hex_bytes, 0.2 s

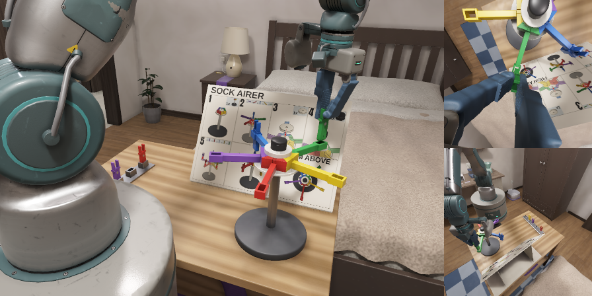R 232 258 702, -2 100 1, -55 -2 84, 9. Camera 543, 1 44 90, 100 -1 0

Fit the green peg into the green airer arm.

8057FB83A7FC7E281EFFF
